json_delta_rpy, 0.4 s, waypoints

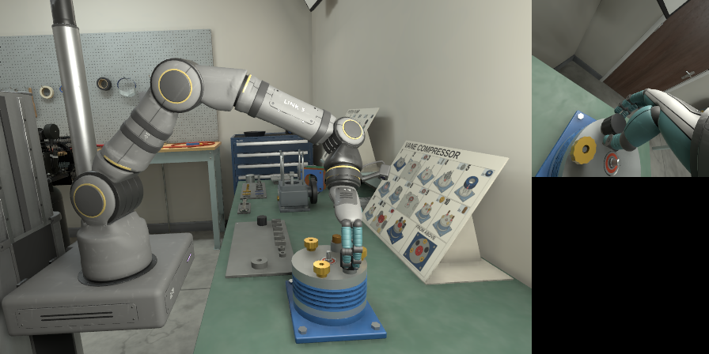R 509 -121 129, 0 1 -100, -25 -97 -1, 40, tips 12 13 104, 20 65 105, 5 66 105. Base. Camera 363 -605 368, 2 98 -20, 100 -3 -4

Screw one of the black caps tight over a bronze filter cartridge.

{"arm": {"position": {"x": -1.2, "y": 1.7, "z": 0.7}, "rotation": {"roll": 0.0, "pitch": -0.3, "yaw": 63.9}, "grip": 0.49, "thumb": {"thumb_x": 0.4, "thumb_y": 0.4, "thumb_z": 0.0}, "index": {"index_x": 0.0, "index_y": 0.7, "index_z": -0.1}, "middle": {"middle_x": 0.0, "middle_y": -0.5, "middle_z": -0.2}}, "base": {"forward": 0.1, "left": 0.1, "turn_left": 0.0}}
